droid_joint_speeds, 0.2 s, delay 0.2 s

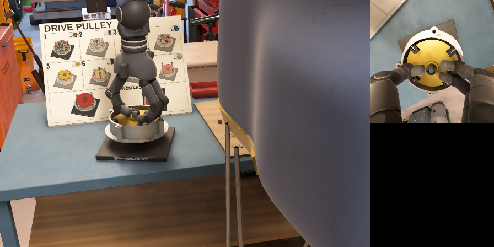R joints 95 -3 -113 101 -65 -3 -31, 594 229 80, 4 4 -100, -71 -70 -5, 30, tips 0 -27 159, 15 25 160, -15 26 160. Torso joints 851. Camera -428 410 534, 87 -26 -42, -30 -95 -2

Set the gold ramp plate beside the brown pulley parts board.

[0.00, 0.00, 0.00, -0.01, 0.00, 0.00, -0.01, 0.80, 0.000, 0.000, 0.000, 0.000, 0.000, 0.000, 0.000, 0.000, 0.000, 0.000]
